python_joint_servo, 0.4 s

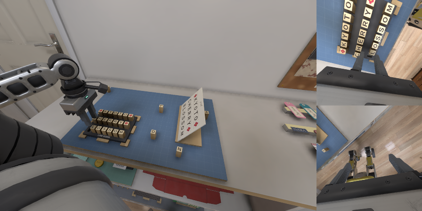R joints 125 52 -90 127 -56 99 -102, 290 -170 264, 0 0 -100, 0 -100 0, 110. L joints 109 120 -104 129 85 -98 -50, 213 456 85, 0 -1 -100, -87 -49 0, 30. Torso joints 349. Base. Head 37 40. Camera 108 51 432, 61 46 -65, 60 -80 0
right.servo_j([2.187, 0.902, -1.571, 2.212, -0.970, 1.720, -1.784])
right.gripper.move(0.110)
left.servo_j([1.898, 2.089, -1.811, 2.260, 1.484, -1.702, -0.869])
left.gripper.move(0.030)
torso.move(0.349)
base.move(0.000, 0.000, 0.000)
head.move(0.648, 0.702)

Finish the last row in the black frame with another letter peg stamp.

right.servo_j([2.186, 0.903, -1.571, 2.213, -0.971, 1.719, -1.784])
left.servo_j([1.926, 1.952, -1.843, 2.003, 1.497, -1.633, -0.431])
